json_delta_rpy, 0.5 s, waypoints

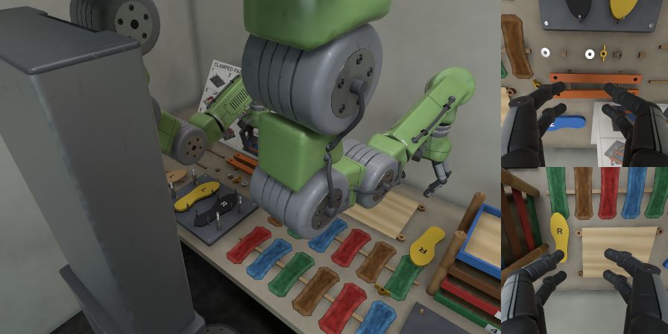R 541 -259 180, 0 0 -100, 0 100 0, 58, tips 18 -37 147, 18 37 147, -18 37 147, -18 -37 147. L 473 201 124, 0 0 -100, 1 100 0, 55, tips 19 35 146, 18 -35 146, -18 -36 146, -18 36 146. Base. Camera -219 -382 709, 60 54 -59, 66 -75 -1

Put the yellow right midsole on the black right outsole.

{"right": {"position": {"x": -0.6, "y": 1.1, "z": -64.1}, "thumb": {"thumb_x": 0.0, "thumb_y": -0.2, "thumb_z": 0.0}, "index": {"index_x": 0.0, "index_y": 0.4, "index_z": -0.5}, "middle": {"middle_x": 0.0, "middle_y": 0.4, "middle_z": -0.5}, "ring": {"ring_x": 0.0, "ring_y": -0.4, "ring_z": -0.5}}, "left": {"position": {"x": -0.4, "y": 0.8, "z": -64.4}, "thumb": {"thumb_x": 0.0, "thumb_y": 0.2, "thumb_z": 0.0}, "index": {"index_x": 0.0, "index_y": -0.3, "index_z": 0.0}, "middle": {"middle_x": 0.0, "middle_y": -0.5, "middle_z": 0.0}, "ring": {"ring_x": 0.0, "ring_y": 0.7, "ring_z": 0.0}}, "base": {"forward": -0.1, "left": 0.2, "turn_left": 0.0}}
